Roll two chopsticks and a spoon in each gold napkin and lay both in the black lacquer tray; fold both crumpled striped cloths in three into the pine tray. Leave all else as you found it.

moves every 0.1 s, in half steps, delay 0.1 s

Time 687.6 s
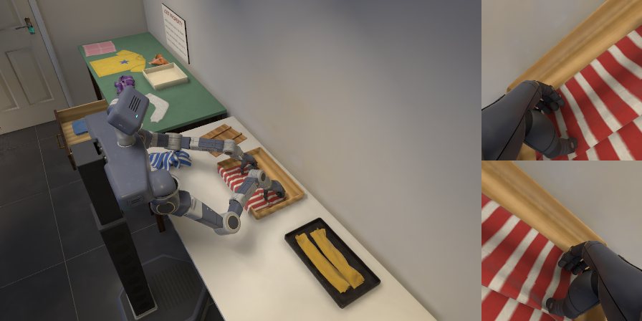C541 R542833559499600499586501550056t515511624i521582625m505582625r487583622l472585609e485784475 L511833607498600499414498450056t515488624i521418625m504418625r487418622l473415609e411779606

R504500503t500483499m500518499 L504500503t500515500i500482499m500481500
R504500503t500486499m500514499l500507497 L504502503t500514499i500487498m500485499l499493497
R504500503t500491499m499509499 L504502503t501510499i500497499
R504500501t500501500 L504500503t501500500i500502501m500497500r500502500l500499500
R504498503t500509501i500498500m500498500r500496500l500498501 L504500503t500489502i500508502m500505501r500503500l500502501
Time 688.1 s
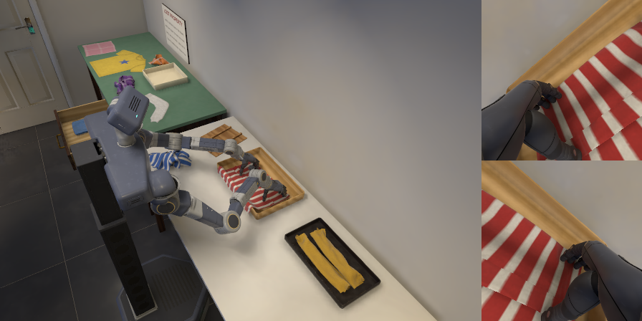C541 R543833560499600499586501550093t515492624i521596625m504602624r487596622l473596606e486784476 L512833607498600499414498450093t515506624i520398624m504398624r487404622l472404606e412779606

R504498503t500516502i500494501m500493501 L504500503t500481502i500510502m500508501
R506500503t501520502i500491501m500491501 L504500503t500481501i500510501m500508501
R504500501t501516501i500491501m500492501r500497500l500497501 L504500503t500487500
R502500500t500506500i500496500r500497500l500497501 Lt500493499i500505500m500505500r500503500l500502501
R500500500500500502500t500498499r500496500l500496501 Lt500500499m500504500r500505500l500504502
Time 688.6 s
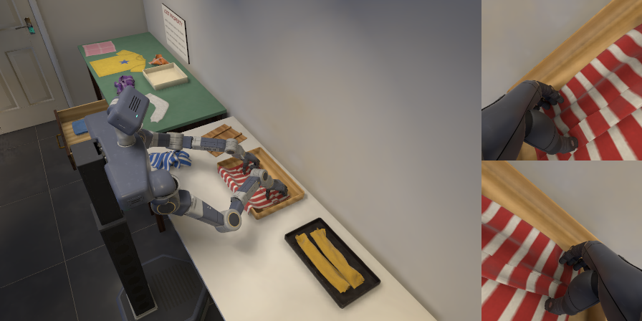C541 R545833561500600499586501550065t516512626i521588626m504595625r487592622l473594607e486783477 L514833608498600499414498450064t515486626i520410626m505405625r487407622l472406607e413778606

Rt499495499m500498500r500496500l500496501 Li500504499m500506500r500508500l501507502
Rm500497500r500496500l500496501 Lm500505500r500508500l501507501
Rt500497499i500499499r500496500l500497501 Lt500502500m499505500l500505500
Li501502500m499504500r500505500l499502499
Rm500498500r500497500l500498500 Ll499500498
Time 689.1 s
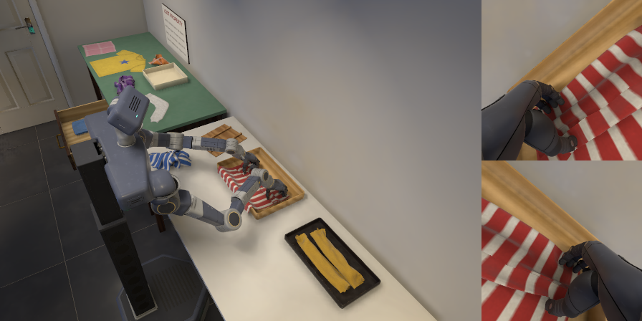C541 R545833561499600499586501550066t515509625i521587626m504592625r487586622l473588609e487782477 L514833608498600499414498450058t515486625i520415625m504411625r488416622l474417611e413778605

Ri500499500m500496500r500497500l500497500
Li500501500m500502500l500500499
Rr500498500l500498500 Lr500501500
Ri500499500 Lt500501499
Rt500501500m500498500
R498496498t500506500i500496500m500496500r500499500 L498496500t500495499i500504500m500503500r500501500l500501500
R498490498t500513500i500493500m500495500l500499500 L498490500t500488499i500507500m500505500
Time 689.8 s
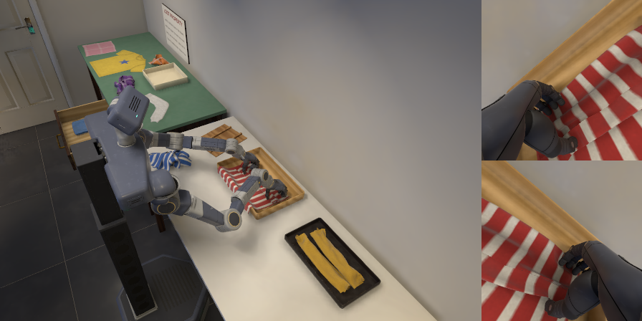C541 R545833561499600499586501550064t515508624i521585625m504589625r487582622l473583609e487782477 L514833608498600499414498450058t516488624i521416625m504414625r488420622l473418609e413778605

R500480500500500498500t501518498i500490499m500493499r500498500 L500480500500500498500t501482498i500510499m500507499r500502500l500502500
R500472500t501516498i500490499m500493500r500496500l500496500 L500472500t501484498i500510499m500507499r500504500l500504500e501488508
R500472498502500498500t501513498i500490499m500492500r500493500l500493500 L498472502503500496500t500488498i500509499m500507500r500506500l500506500e500486510
R502476498t499495501i500501501m500500501r500496500l500496500 L497476504t499504502i500502501m500503501e501490506
R504484501t499497502i500498501m500494501r500494500l500496500 L499484506t499506502i500502501m500509501r500506500l500505500
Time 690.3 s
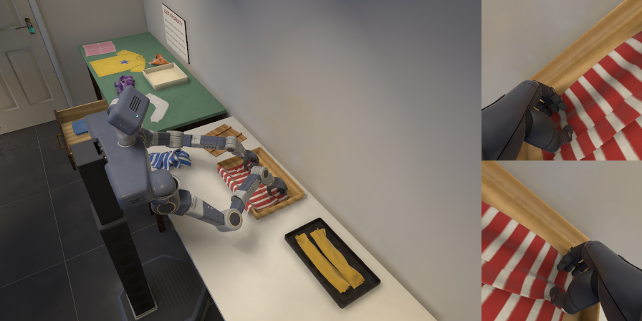C541 R545828561500600500586500550032t516529623i521571624m504579625r487577622l473579609e487782476 L514828609500600500414500450027t516468622i521429624m504423624r488424622l473423609e413776607

R508492501i500497501m500489501r500494500l500496500 L503490509i500503501m500504501r500506500l500505500
R508496499m500489500r500494500 L502496511m500505500
Rt500505499i500496499m500499499l500495500 L501498506t500498500m500501500l500503500
R500498500t500513497i500493498m500500498 Lt501490498i500505499m500503499
Rt499500500i500499500m500498500 Lt500498499i500502499m500502499
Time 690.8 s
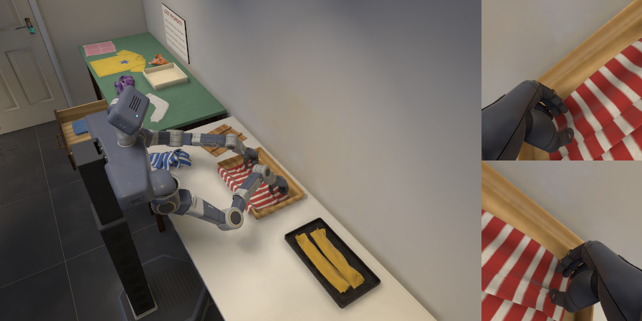C541 R547826561500600500586500550027t516526624i521568625m504569625r488569622l473572609e488780477 L515826611500600500414500450027t515474624i521433626m504430626r488432622l472429609e413775608

Ri500502501 Lt499503501i500499500m500502500
Rt500496502i500500501r500496500l500497500 L498498500t499503501i500500501m500504500r500503500l500503500
R504498501t501500500i500499500m500501500 L501498506t500499500i500501500m500499500
R510500502t501508498i500496499m500499499 L504500513t501491498i500506498m500501499
R518500503t500504499i500498500m500498500 L506500521t500498500i500503499m500501500
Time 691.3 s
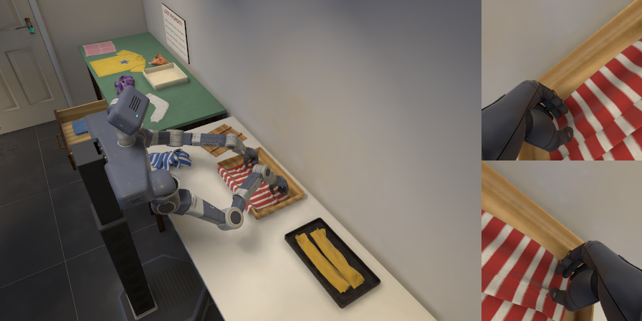C541 R548826561500600500586500550023t515528625i521565625m504567625r488565622l473568609e488780478 L515826611500600500414500450022t515471624i521435626m504434625r488434622l472432609e413775608

R526500504t500508498i500496499m500496499 L507500530t500494499i500504500m500503500
R529500507t501512497i500494498m500496499 L510500536t501490497i500505499m500504499
R531500507t500495501i500502500m500499500 L512500539t500504501i500498501m500499501
R532500505 L510500536t499507502i500495501m500500501
R528500505 L509502532
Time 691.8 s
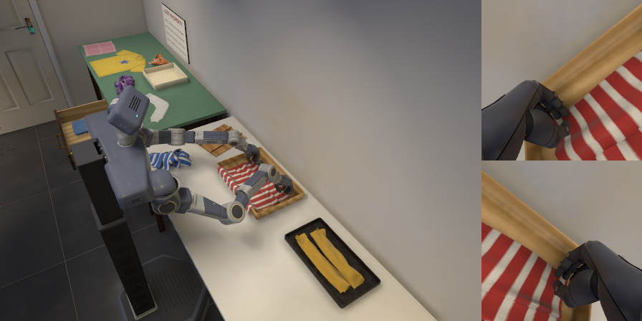C541 R555827563499600500586500550008t516539622i521560624m504564624r488564622l473567609e490776483 L518827620500600500414500450008t516462622i521441624m504436624r488435622l472433609e416772608

R520502503 L506502525
R512502500 L503502517
R507504497 L501504508
R502506498 L498508502
R498512498 L498512500
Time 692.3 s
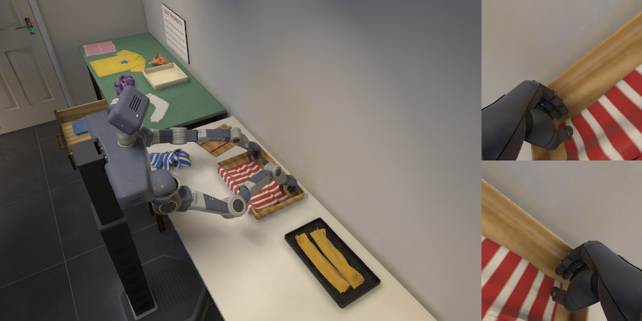C541 R561828564500600500586500550021t515529624i521564625m504564625r488564622l473567609e491772487 L520828626500600500414500450019t515470624i521436625m504436625r488435622l472433609e418771607

R498516498 L496516499
R498518498498500500500 L498516500
R498514498 L498514500
R498510498500500500500 L498510500
R498506498 L496508497
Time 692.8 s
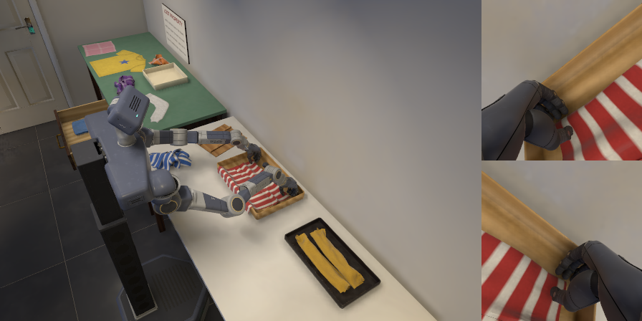C541 R561832564500600499586501550021t515529624i521564625m504564625r488564622l473567609e490772489 L520832627500600500414500450019t515470624i521436625m504436625r488435622l472433609e419772606

R496502497
L498500498
L498500500498500502500
Lt501501500
L498500498500500500500
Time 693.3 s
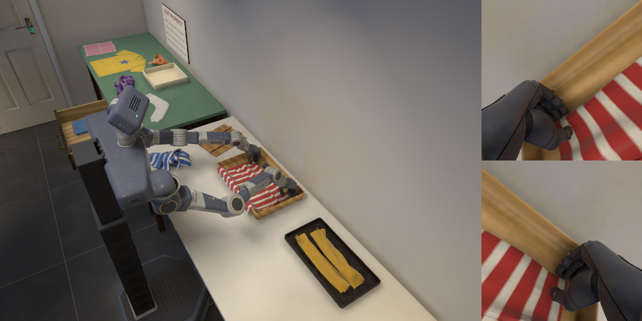C541 R561833564499600500586501550020t515529624i521564625m504564625r488564622l473567609e490773489 L520833627499600500414499450019t515470624i521436625m504436625r488435622l472433609e419772605

Rt499500501 Lt501502500
hold
Rt500504500i500497500m500496500r500494500l500494500 Lt500497501i500505500m500505500r500506500l500505500
Rt500505500
Rt500506499i500496500m500496500r500494500l500494500 Lt500496500i500505500m500505500r500506500l500505500
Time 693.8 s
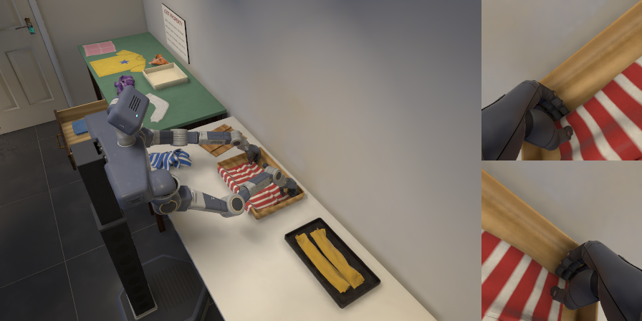C541 R561833564499600500586501550017t515531625i521563625m504562625r487561622l472564610e490773489 L520833627499600499414499450017t515470625i521438626m504438626r488438622l472436609e419772605

Rt500505500i500496500m500496500r500494500l500494500 L498500500t500493500i500506500m500506500r500506499l500505500
Rt500504500m500496500r500494500l500494500 Li500505500r500506500l500505500
Rt500504500i500496500m500495500r500494499l500494500 Lt500494500i500506500m500506500r500506500l500505500
Rt500505500i500496500m500495500r500494499l500494500 Lt501492499i500507499m500507499r500505500l501505500
Rt500506500i500496500m500495500r500494500l500494500 Lt500492499i500507499m500507499r500506500l501505500
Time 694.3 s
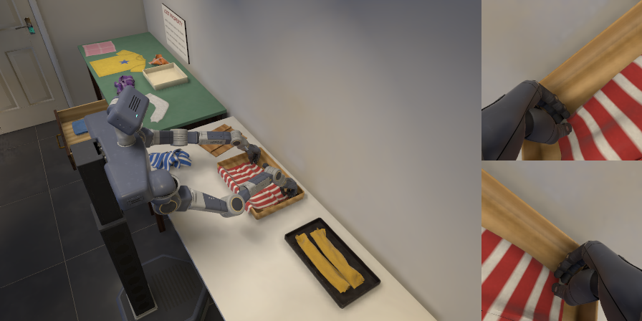C541 R561833564499600500586501550006t515536625i521557625m504556625r487552622l472555610e490773489 L520833627499600499414499450004t515464625i521445626m504445626r488447622l472444609e419772605

Rt500506500i500495500m500495500l501495500 Lt500491499i500507498m500507499r500505500l500505500
Rt500508499i500495500m500494500 Lt500495499i500504499m500502499l500505500
Rt500508499i500495500m500494500 Lt501490497i499505498m501504498
Rt500507499i500495499m500495499 Lt501485495i499507497m501505497
Ri500496499m500498499 Lt501484495i499508497
